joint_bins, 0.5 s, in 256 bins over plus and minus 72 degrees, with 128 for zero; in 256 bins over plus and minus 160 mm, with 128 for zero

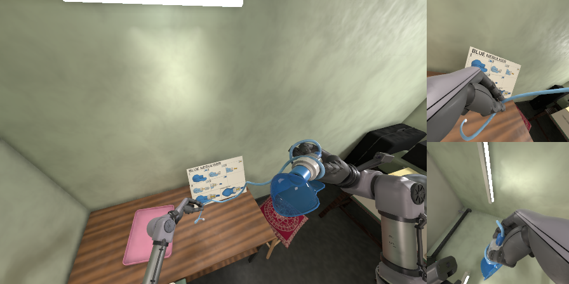R joints 39 32 103 141 -67 62, 467 -175 813, -62 61 49, 72 69 5, 26, tips 14 25 125, 22 65 125, 5 68 126, -12 43 56, -28 40 51. L joints 10 -1 91 44 -51 32, 588 110 297, 19 -89 -42, -95 -27 14, 0, tips 15 -37 126, 21 -53 126, 5 -51 127, -12 -43 56, -28 -40 51. Torso joints 704. Base. Head 6 40. Camera 245 9 1028, 76 8 -64, 10 -99 0

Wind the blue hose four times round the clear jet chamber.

118 155 139 138 99 140 31 128 128 128 128 128 128 128 128 128 128 128 128 128 128 128 103 127 146 87 176 147 0 128 128 128 128 128 128 128 128 128 128 128 128 128 128 128 128 128 128 128 128 128
